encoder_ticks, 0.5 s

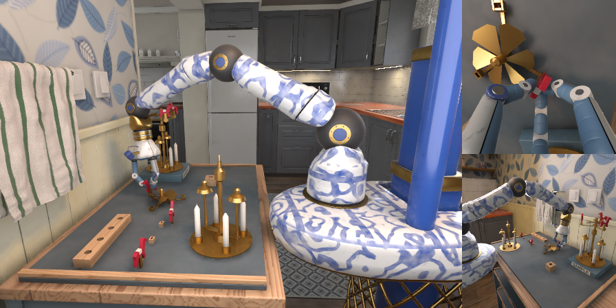R joints 21 54 1 64 2 69 21, 592 -185 873, -11 9 -99, 73 -67 -14, 5, tips 0 -11 146, 6 8 143, -6 8 143. Torso joints 517. Camera 321 668 1191, 1 -97 -25, -100 -1 -1
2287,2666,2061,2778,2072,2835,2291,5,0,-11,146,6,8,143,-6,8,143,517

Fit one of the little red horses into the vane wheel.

2287,2666,2061,2778,2072,2834,2291,46,0,-33,147,28,16,147,-28,16,147,517
